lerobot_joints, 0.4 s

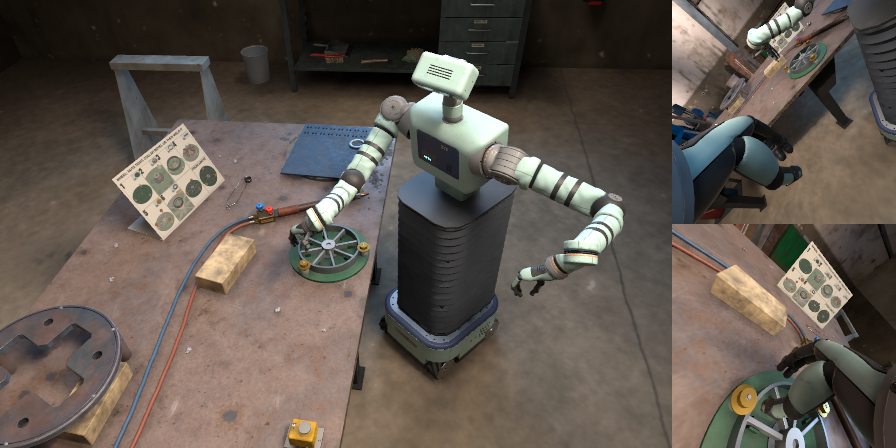R joints 64 4 -16 60 59 -164 170, 602 -148 137, 0 0 -100, 17 -98 0, 40, tips 12 13 105, 20 65 105, 5 66 106. L joints -33 74 51 102 145 -99 -26, 299 519 243, 0 0 -100, -64 77 0, 19, tips 13 -24 104, 18 -56 106, 3 -55 105. Torso joints 230. Base. Camera 1231 957 1361, -43 -61 -67, -78 63 -7
{"right_j1.pos": 64.5, "right_j2.pos": 4.0, "right_j3.pos": -15.7, "right_j4.pos": 60.2, "right_j5.pos": 58.6, "right_j6.pos": -164.2, "right_j7.pos": 169.8, "right_grip.pos": 49, "right_thumb_x.pos": 12.2, "right_thumb_y.pos": 12.9, "right_thumb_z.pos": 104.5, "right_index_x.pos": 20.0, "right_index_y.pos": 65.1, "right_index_z.pos": 105.1, "right_middle_x.pos": 5.0, "right_middle_y.pos": 65.6, "right_middle_z.pos": 105.5, "left_j1.pos": -33.1, "left_j2.pos": 74.2, "left_j3.pos": 51.4, "left_j4.pos": 102.4, "left_j5.pos": 145.3, "left_j6.pos": -99.1, "left_j7.pos": -26.2, "left_grip.pos": 23, "left_thumb_x.pos": 12.8, "left_thumb_y.pos": -24.2, "left_thumb_z.pos": 104.1, "left_index_x.pos": 17.9, "left_index_y.pos": -55.7, "left_index_z.pos": 105.7, "left_middle_x.pos": 3.2, "left_middle_y.pos": -55.1, "left_middle_z.pos": 104.8, "t1.pos": 229.7, "forward.pos": 0.0, "left.pos": 0.0, "turn_left.pos": 0.0}

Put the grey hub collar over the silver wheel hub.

{"right_j1.pos": 62.5, "right_j2.pos": 4.0, "right_j3.pos": -13.4, "right_j4.pos": 64.2, "right_j5.pos": 50.2, "right_j6.pos": -162.9, "right_j7.pos": 159.7, "right_grip.pos": 49, "right_thumb_x.pos": 11.8, "right_thumb_y.pos": 12.8, "right_thumb_z.pos": 104.3, "right_index_x.pos": 20.0, "right_index_y.pos": 65.7, "right_index_z.pos": 105.1, "right_middle_x.pos": 5.0, "right_middle_y.pos": 65.5, "right_middle_z.pos": 105.6, "left_j1.pos": -33.1, "left_j2.pos": 74.2, "left_j3.pos": 51.4, "left_j4.pos": 102.4, "left_j5.pos": 145.3, "left_j6.pos": -99.0, "left_j7.pos": -26.2, "left_grip.pos": 24, "left_thumb_x.pos": 12.9, "left_thumb_y.pos": -23.6, "left_thumb_z.pos": 104.2, "left_index_x.pos": 17.9, "left_index_y.pos": -55.8, "left_index_z.pos": 105.7, "left_middle_x.pos": 3.7, "left_middle_y.pos": -55.3, "left_middle_z.pos": 104.8, "t1.pos": 229.8, "forward.pos": 0.1, "left.pos": 0.0, "turn_left.pos": 0.0}
